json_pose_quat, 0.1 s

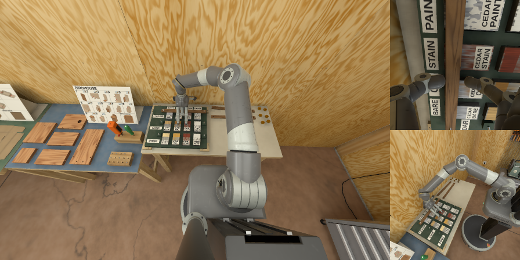R 660 256 52, 0 0 -100, -100 3 0, 33, tips 0 -30 158, 30 124 157, 0 27 160, -30 124 157. Base. Camera 7 158 879, 50 1 -87, 1 -100 0
{"arm": {"position": [0.660, 0.256, 0.052], "rotation": [0.000, 0.698, -0.716, 0.002], "gripper": 0.033, "thumb": [0.000, -0.030, 0.158], "index": [0.030, 0.124, 0.157], "middle": [0.000, 0.027, 0.160], "ring": [-0.030, 0.124, 0.157]}, "base": [0.000, 0.000, 0.000]}

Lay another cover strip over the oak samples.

{"arm": {"position": [0.659, 0.251, 0.074], "rotation": [0.000, 0.698, -0.716, 0.001], "gripper": 0.034}}
